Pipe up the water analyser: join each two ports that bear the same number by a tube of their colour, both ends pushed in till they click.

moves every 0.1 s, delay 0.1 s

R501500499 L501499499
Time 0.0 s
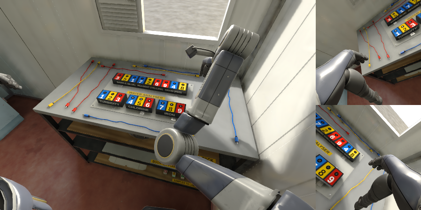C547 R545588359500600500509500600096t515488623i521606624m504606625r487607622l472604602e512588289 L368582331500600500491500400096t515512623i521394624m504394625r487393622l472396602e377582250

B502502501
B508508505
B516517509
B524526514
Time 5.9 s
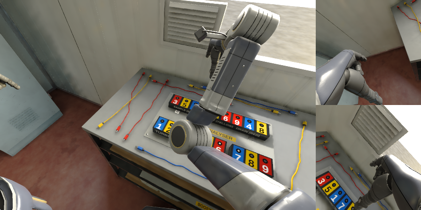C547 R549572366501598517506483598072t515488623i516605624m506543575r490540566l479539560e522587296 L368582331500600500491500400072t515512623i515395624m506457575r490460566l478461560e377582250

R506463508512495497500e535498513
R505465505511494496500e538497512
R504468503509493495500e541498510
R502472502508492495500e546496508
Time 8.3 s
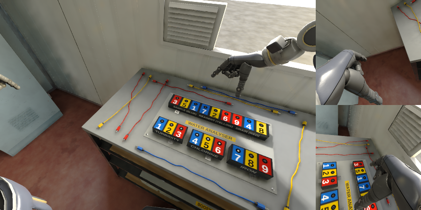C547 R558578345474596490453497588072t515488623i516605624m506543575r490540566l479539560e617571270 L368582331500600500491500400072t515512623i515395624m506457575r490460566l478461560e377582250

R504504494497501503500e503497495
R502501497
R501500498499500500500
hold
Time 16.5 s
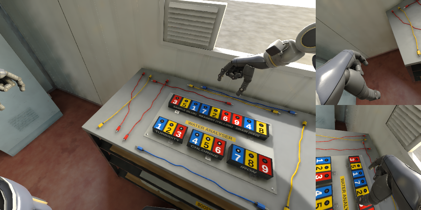C547 R565582348477597489455500589053t515500624i516593625m506543575r490540566l479539560e618568269 L374582333502600499487499401051t515500624i515413622m506457575r490460566l478461560e377583253

R529512539510502485500t500510485i501490490e493493513 L541500508499507496500t501480500i502517496m500500497r500499498l501499498
R529513539510502485500t500511490i501490496e492496513 L542500508499507495500t500501501i500500499m500500499r500499500l501500500
R529512540510502485500t499505499i500499500e491497513 L542500508498508495500t500502495i500497499r500500501
R529512540510502485500t501513496i502490495m500500497r500501498l500500498e489498516 L541500508498508496500t500492495i500504500m500500499r500500499l500500499
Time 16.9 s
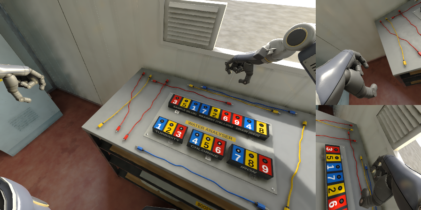C547 R579588368500600504457497590027t516517608i516574608m506543575r490540566l479539560e615565275 L394583337509599496475498403027t516483622i516426616m506457573r490460565l479461559e379585259

R528513540510502485500t501503499i501497499m499500500r500501500l501500500e488499516 L541500508498508496500t499503495i499496499m500500501r500500501l499500500
R527514539510502485500e487501516 L542499509499507495500t500498500i500503499r500500499l500500499
R526517535509502487500t500498500i499502502m500500501r500500501l500500501e487504515 L542499509499507495500t501493498i501508497m500500498r500500498l500500498
R522521531508502489500t500505499i500494499r500500499l500500499 L541500508498508496500t500504498i500496500m500500501r500500501l501500501
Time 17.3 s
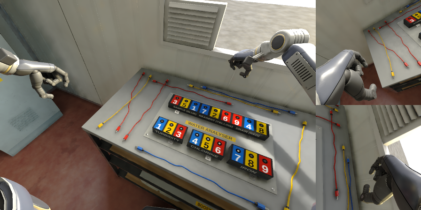C547 R592594387523596517458494591017t517524606i518569607m506543574r490541566l479539560e610564281 L413583341515599491464497407033t515486617i515420616m506457574r490460566l478461559e382585268

R517526524506501492500t501514495i502486494m501500497r500500497l500500497 L541500508498508496500e509498520
R513533517504500495500t500501500i500498500m500501500r500499500l501500500 L541500508499507495500r500500502
R509538511t500496502i499507503m500500501r500500501l500500501 L541500508499507495500
R506541507501500499500i498510504r500500502 L542500508498507496500
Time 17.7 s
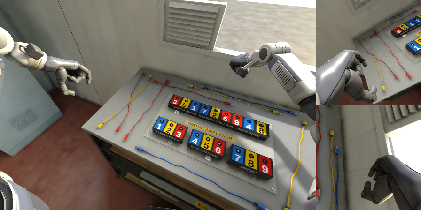C547 R601606398535591524459492591005t517532603i519560604m506544572r490540564l479539558e604569286 L431583345520597487453498412037t515489615i515417616m506457574r490460566l479461560e386585276

R505541506 L542500509499507496500
R504541505 L540500508499507495500e515499521
R503537504t500499500 L536500507499507496500e513497518
R503530503 L530499506499506497500
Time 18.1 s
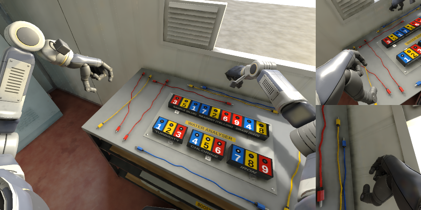C547 R603624402535590525459491591017t517525607i517570608m506543574r490540566l478539560e599578288 L449583349524595482443499418039t515490615i515416616m506457575r490460566l479461560e392585286

R502521502 L522499503499504497500
R501513500 L514500502500502498500
R501505499 L506500500
hold
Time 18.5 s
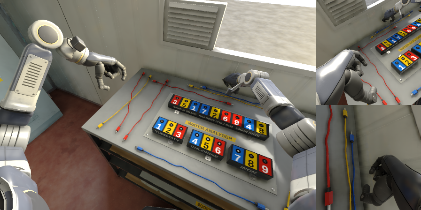C547 R604635403535590525459491591017t517524607i517570608m506543574r490540566l478539560e595582290 L460583351526594479438500422039t515490615i515416616m506457575r490460566l479461560e397584291

R499499498
L500499499
hold
hold
R499498499
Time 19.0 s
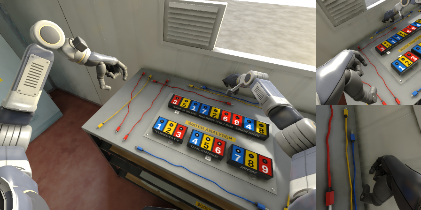C547 R604635403535590525459491591017t517524607i517570608m506543574r490540566l478539560e594582291 L460583351527594479438500422039t515490615i515416616m506457575r490460566l479461560e397584292

L500499498
R499498498
hold
hold
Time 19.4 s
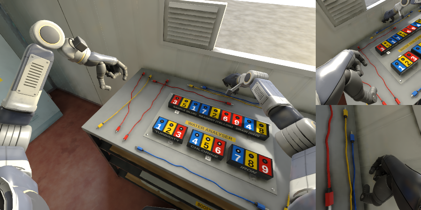C547 R604635403535590525459491591017t517524607i517570608m506543574r490540566l478539560e594582291 L460583351527594479438500422039t515490615i515416616m506457575r490460566l479461560e397584292

hold
R497502498t501505500i501495500
R494505497
R491510497i501495500
R489514496t500502500i500495500
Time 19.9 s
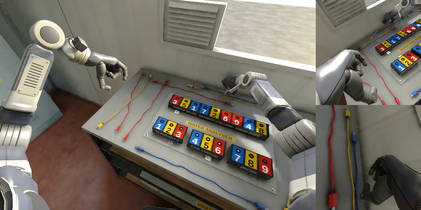C547 R603637403535590525459491591011t518528607i518565608m506543574r490540566l478539560e594583290 L460583351526594479438500422039t515490615i515416616m506457575r490460566l479461560e397584292

R488517496i500496500e496506500
R489517496t500502500
R492513497t500503500
R495511497t500501499i501497499
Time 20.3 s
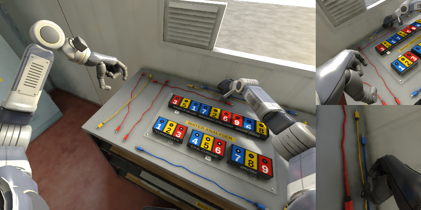C547 R598644402535590525458491591007t518531607i518561608m506543574r490540566l478539560e593586290 L460583351527594479438500422039t515490615i515416616m506457575r490460566l479461560e397584292

R498507498t500505497i501493497m500500497r500500498l501500498
R499503498t500500499i500499499m500501500r500500501l501500500
R500501498t500501501i499502501m500500501r500500501 L500499499
Rt500499502i499504502r500500501
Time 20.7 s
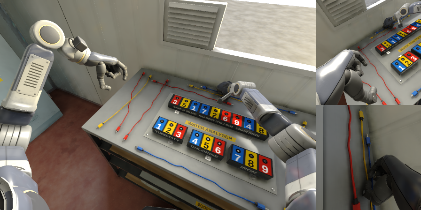C547 R597647402535590525459491591002t517534605i519558606m506544573r490540566l479539559e592588290 L460583351527594479438500422039t515490615i515416616m506457575r490460566l479461560e397584292

hold
Rt500498502i500501500
Rt500502502i500496500
Rt500504501i500495500
hold
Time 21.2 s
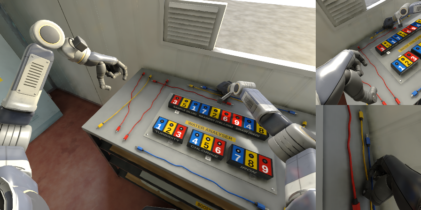C547 R597647402535590525459491591003t517534606i518560608m506543574r490540566l479539560e592587290 L460583351527594479438500422039t515490615i515416616m506457575r490460566l479461560e397584292

Ri501495500
Ri501495500
Rt501502500i501495500
Rt501503500i501495499
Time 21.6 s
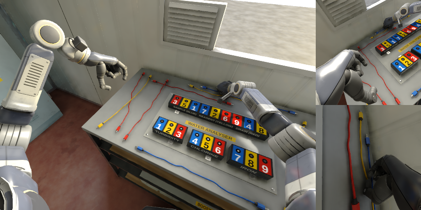C547 R597647402535590525459491591000t517537607i519555608m506543574r490540566l479539560e592587290 L460583351527594479438500422039t515490615i515416616m506457575r490460566l479461560e397584292

Rt501504500i501495499
Rt501505499i501495498
Ri500495498
Rt501503498i500497498m500500499
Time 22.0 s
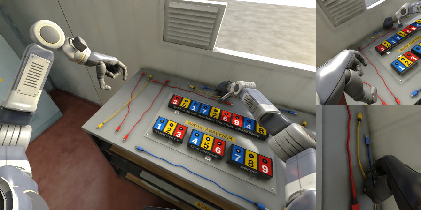C547 R597647402535590525459491591000t517539607i520552609m506543574r490540566l479539560e592587290 L460583351527594479438500422039t515490615i515416616m506457575r490460566l479461560e397584292

Rt501505497i500495497m500500497r500500498l500500498
Rt502507496i502493496r500500497
Rm500500497r500500497l501500497
Ri501493496m500500497r500500497
R500500498m500500497r500500497l501500498
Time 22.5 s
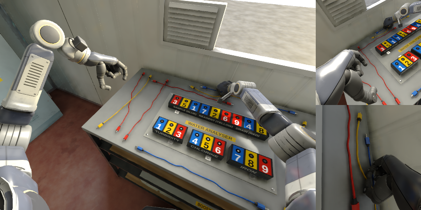C547 R597647402535590525459491591000t518538607i521552608m506543571r490540564l479539557e592587290 L460583351527594479438500422039t515490615i515416616m506457575r490460566l479461560e397584292

R500498498m500500497r500500497l500500498
R500492498500501500500m500500497r500500497l500500498
R500485497t501506496i501494496m500500497r500500497l500500498
R499478496501501502500t501504498i501496498m500500497l500501498
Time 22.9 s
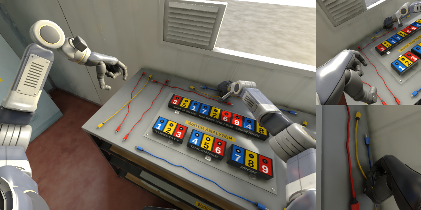C547 R597646402535590525459491591000t517538607i519552608m507544568r490540560l479540555e593587290 L460583351527594479438500422039t515490615i515416616m506457575r490460566l479461560e397584292

R499472496500501503500m500501498r500501499
R499465496500501504500m500501500r500502500e511485498
R498460495500501505500
R498456494500502506500m500500502l500500501
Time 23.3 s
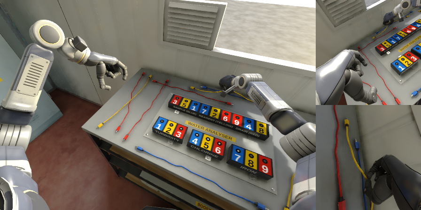C547 R597634401532591525461489591000t517538607i519552608m507544565r490541558l479540553e598582288 L460583351526594479438500422039t515490615i515416616m506457575r490460566l479461560e397584292

R498453493500503506500
R498452493500503507500
R499451493501503508500e508480499
R500451492501503508500e508479497
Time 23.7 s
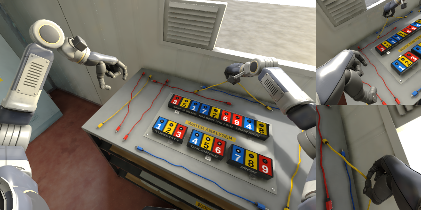C547 R596614398524594524466486593000t517538607i519552608m507544567r490542559l478540554e603575286 L460583351527594479438500422039t515490615i515416616m506457575r490460566l479461560e397584292

R503451490500504509500r499500501e507479497
R505451489500504511500e506481497
R507452487500504513500e506483496
R508453483501505514500e509484492
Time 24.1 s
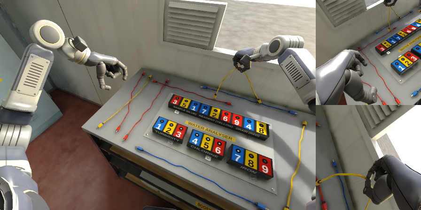C547 R596593395512596523474480594000t517538607i519552608m507544567r490541559l478541554e607566283 L460583351526594479438500422039t515490615i515416616m506457575r490460566l479461560e397584292

R509453480501506514500
R507455475500505513500
R505457472500505512500
R502458468500505511500
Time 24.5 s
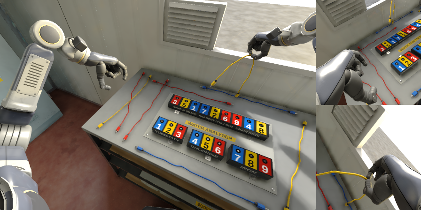C547 R599573386494597524486475596000t517538607i519552608m507544567r490541560l478541554e612560278 L460583351526594479438500422039t515490615i515416616m506457575r490460566l479461560e397584292

R500459465500504511500t501505497m500500499r500500499e513489478
R498460462501503510500e513488478
R497462460500503509500l501500499e511490478
R496464459500503508500t501506497i500495497m500500499r500501499e510490478
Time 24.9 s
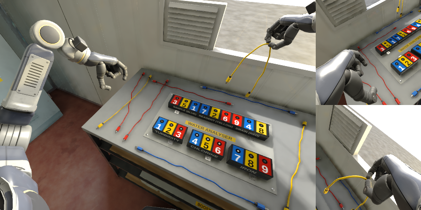C547 R599555372480594526496473596000t517538607i519552608m507544566r490541559l478541554e618556268 L460583351527594479438500422039t515490615i515416616m506457575r490460566l479461560e397584292

R494468459500503508500t501507496i501494496m500500498r500501498l500501498e510492475
R492474457500503509500r500501498
R491480455500503509500t502508496i502493496m500501498r500501498
R491485456500503509500i501493496l500500499
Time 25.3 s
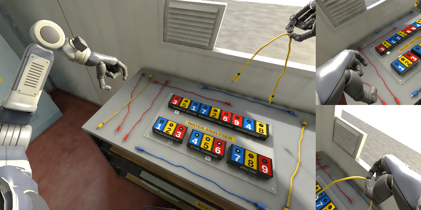C547 R596541354469591528505472596000t517538607i519552608m507544564r490542557l478541552e623553257 L460583351527594479438500422039t515490615i515416616m506457575r490460566l479461560e397584292

R491490460500503508500e506505475
R492495466500502506500e505506477
R492498472500501505500e503507483
R493500480500501504500t502508495
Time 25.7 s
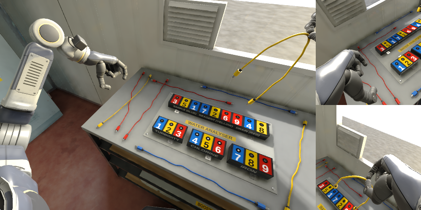C547 R592535337461587530513473595000t517538607i519552608m507545563r490543556l478541551e626555245 L460583351526594479438500422039t515490615i515416616m506457575r490460566l479461560e397584292

R496501487t501506497i501495497
R498499493500500501500t501504498i501496498m500499501
Rm500499502r500499501l501500501
Rt501505497r500499502l501499502
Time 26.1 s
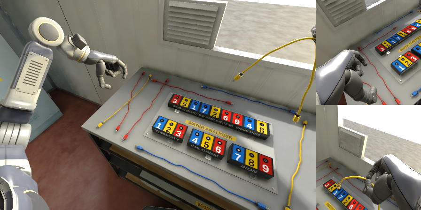C547 R590535331458585530515473595000t517538608i519552608m507545563r490543556l478541551e627557241 L460582351526594479438500422039t515490615i515416616m506457575r490460566l479461560e397583293

Rm500500502
Rm500500502r500500502
Rl500500501
L499500498
